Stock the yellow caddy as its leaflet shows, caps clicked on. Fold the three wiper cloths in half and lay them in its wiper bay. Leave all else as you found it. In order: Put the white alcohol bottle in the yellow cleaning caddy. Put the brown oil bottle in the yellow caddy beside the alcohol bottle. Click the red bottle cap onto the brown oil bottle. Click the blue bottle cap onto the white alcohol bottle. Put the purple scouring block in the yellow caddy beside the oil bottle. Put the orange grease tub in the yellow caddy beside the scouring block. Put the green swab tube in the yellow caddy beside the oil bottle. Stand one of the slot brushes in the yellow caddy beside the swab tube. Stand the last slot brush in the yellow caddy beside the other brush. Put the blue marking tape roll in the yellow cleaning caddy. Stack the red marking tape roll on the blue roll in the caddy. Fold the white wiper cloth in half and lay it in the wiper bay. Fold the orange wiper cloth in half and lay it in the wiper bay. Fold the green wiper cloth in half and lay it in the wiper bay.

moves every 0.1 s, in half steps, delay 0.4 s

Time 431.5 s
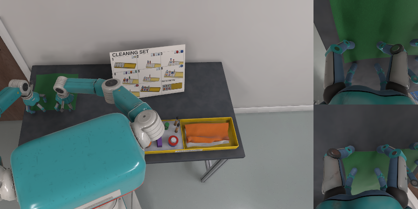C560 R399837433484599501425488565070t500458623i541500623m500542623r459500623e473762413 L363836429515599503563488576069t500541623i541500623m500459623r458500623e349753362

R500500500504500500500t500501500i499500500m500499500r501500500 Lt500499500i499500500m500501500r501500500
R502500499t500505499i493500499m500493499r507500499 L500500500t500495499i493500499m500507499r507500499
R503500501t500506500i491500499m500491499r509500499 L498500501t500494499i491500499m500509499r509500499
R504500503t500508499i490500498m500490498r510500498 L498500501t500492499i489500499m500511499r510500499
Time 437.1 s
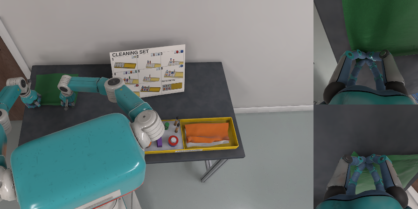C560 R403838438484599502425487565003t500491619i508500619m500507618r493500618e476762415 L358838433515599503564488576004t500509619i508500619m500492619r493500618e359756365

Lt500486491
Lr521500485
hold
R502494499 L499492498
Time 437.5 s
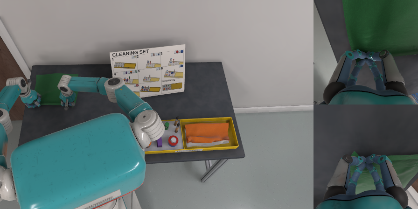C560 R403838438484599502425487565003t500491619i508500619m500507619r493500618e476762415 L358838433515599503564488576004t500509619i508500619m500492619r493500619e360757366

R502482499 L499482498
R501468497497498499500t500514491 L502466499498500501500
R498454496495498498500 L504450498496500502500
R497444495494498496500 L505442497497500504500
R498440492 L505438496
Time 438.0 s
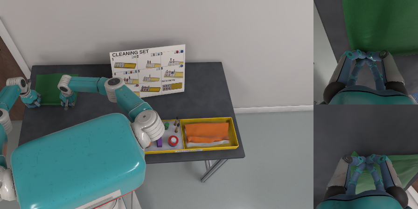C560 R403838438484599502425487565003t500491619i508500619m500507619r493500618e477762415 L358838433515599503564488576004t500509620i508500620m500492619r493500619e359756365

R500440491m500480485r519500486 L505438496
R501440493 L505438493
R504440494 L505438493
R503440492e511468517 L504438494
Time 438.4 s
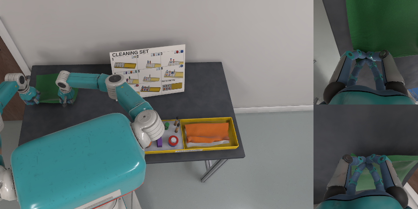C560 R403830437486599499424490565003t500491619i508500619m500507619r493500618e477758418 L359829433514599501564490576004t500509620i508500620m500492619r493500619e352750365

R504440494e508466516 L504438494
R504442494 L504440494
R504442494 L503440492
R504442494 L505440491
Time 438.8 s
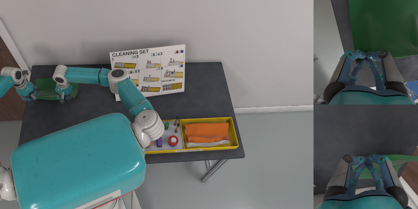C560 R403817436486599499424490564003t500491619i508500619m500507619r493500618e480752421 L360816432513599501564490576004t500509620i508500620m500492619r493500619e345741363

R505442493499498498500 L506440490
R507440492 L509440487500496500500
R510442493500494500500 L513442480499490498500
R514442493500488500500 L519446475499488498500
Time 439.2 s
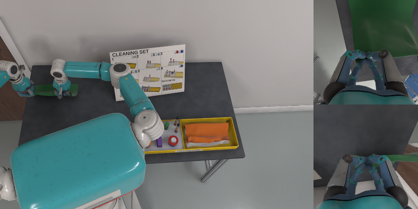C560 R404804435486599499424490564003t500491619i508500619m500507619r493500618e482745425 L360803431514599501564490576004t500509620i508500620m500492619r493500619e341733361

R517444494500484500500 L520448473500486500500
R517444494500484500500 L520448473500486500500
R519444493500484500500 L520450473498486501500i476500483
R518444491500484500500e515468508 L522450472498486501500
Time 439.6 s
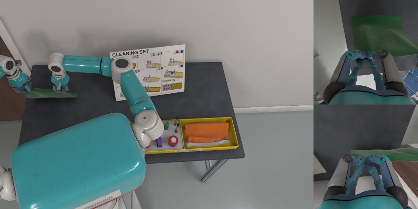C560 R405792434486599498423490563003t500491619i508500619m500507619r493500618e484739427 L362791428514599502561490579003t500509620i508500620m500492619r493500619e337726358

R519444493500484500500 L525450473500484500500
R520446495499482498500 L525450473500484500500
R520452495499482498500 L525454470500484500500m500521484
R518458496500480500500 L528458471500482500500e495466485
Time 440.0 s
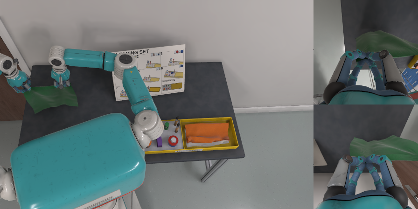C560 R409780433486599497416490553003t500491619i508500619m500507619r493500618e487734429 L366780423514599503552490585003t500509620i508500620m500493619r493500619e333719354

R516466497500478500500 L534462470500478500500
R516468497500478500500 L538464468500476500500
R516468497500478500500 L538466468500478500500t500486491
R519468498500478500500 L536468469500478500500
